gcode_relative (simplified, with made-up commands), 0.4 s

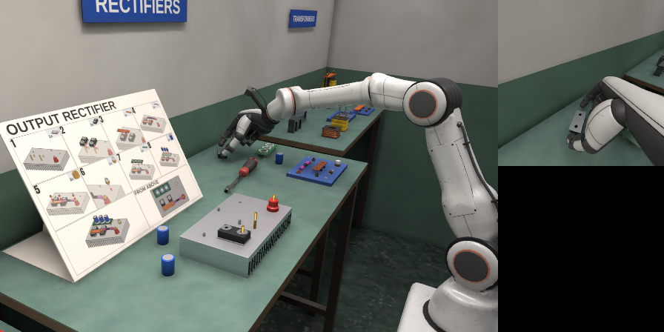R 839 -179 33, 50 35 -79, 60 -80 3, 50, tips 22 18 176, 21 115 178, 9 62 105, -14 57 94, -30 55 84. Base. Camera 155 950 476, 43 -83 -36, -88 -48 6

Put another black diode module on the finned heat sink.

G91 G1 X-0.4 Y0.4 Z-10.1 A0.0 B0.0 C0.0 S43.5
M100 (thumb) 0.0 4.9 0.0
M100 (index) 0.0 -5.0 -1.1
